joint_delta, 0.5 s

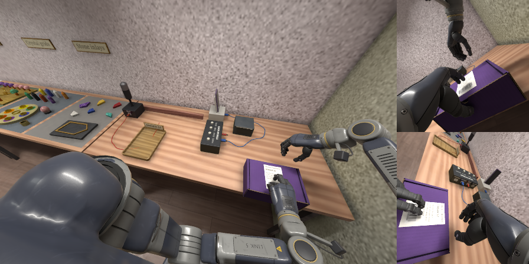R joints 32 77 -71 58 99 -76 -55, 598 -136 148, 0 0 -100, 25 97 0, 30, tips 15 23 124, 21 68 125, 4 68 125, -12 68 122, -28 90 109. L joints -69 28 3 74 -72 -86 77, 451 -126 83, 55 16 -82, -79 -23 -58, 70, tips 14 -4 125, 24 -89 126, 6 -89 126, -10 -40 66, -22 -39 59. Torso joints 562. Base. Head 30 44. Camera 105 39 626, 62 36 -70, 50 -87 0

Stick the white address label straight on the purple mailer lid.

R438504487423510529476485t499508500i500492500m500490500r500488500l500500500 L540511510483507549489499t500500500i500500500m500500500r500500500l500500500 B500500500
